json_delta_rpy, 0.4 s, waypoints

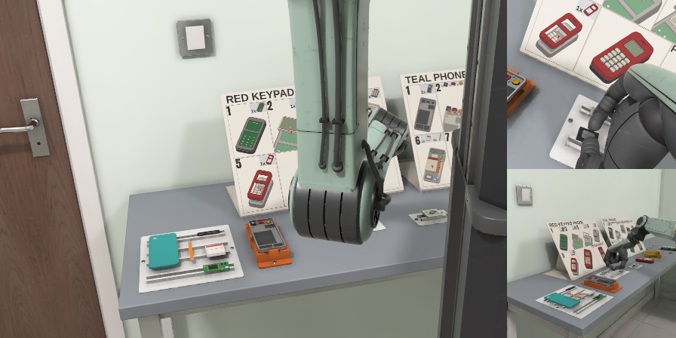R 144 -433 837, 19 9 -98, 41 -91 0, 2, tips 22 40 129, 25 69 131, 8 53 78, -13 50 70. Base. Camera 8 562 1350, 27 -89 -37, -96 -26 -6

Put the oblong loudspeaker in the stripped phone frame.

{"arm": {"position": {"x": 65.4, "y": 78.5, "z": 6.6}, "rotation": {"roll": 0.6, "pitch": -1.2, "yaw": -2.8}, "grip": 0.00, "thumb": {"thumb_x": 0.8, "thumb_y": 3.8, "thumb_z": -2.1}, "index": {"index_x": 0.6, "index_y": -3.9, "index_z": -1.9}, "middle": {"middle_x": 0.0, "middle_y": 0.0, "middle_z": 0.6}, "ring": {"ring_x": 0.0, "ring_y": 0.0, "ring_z": -0.1}}, "base": {"forward": 0.2, "left": 0.0, "turn_left": 0.0}}
